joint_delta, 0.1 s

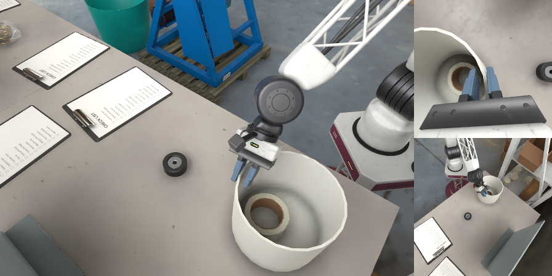R joints -24 -7 29 109 48 22 111, 675 348 157, 40 48 -78, 78 -62 2, 18. Camera 786 680 722, -6 -63 -78, -99 10 -1

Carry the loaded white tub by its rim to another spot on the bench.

R506503463500456532550482
